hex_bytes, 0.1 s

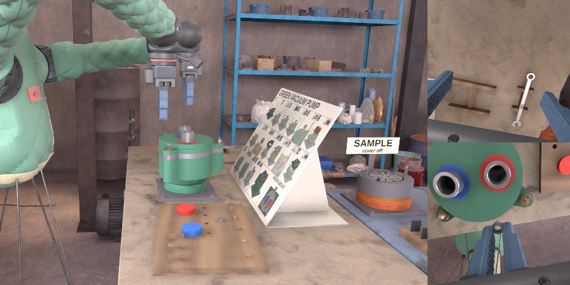R -122 178 1101, 0 100 0, 21 0 -98, 12. L -80 182 1444, 0 100 0, -17 0 99, 110. Camera 389, 1 22 98, 100 -3 0

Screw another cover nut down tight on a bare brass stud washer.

8256E18037F67FB7D3EF4801805800800800800000
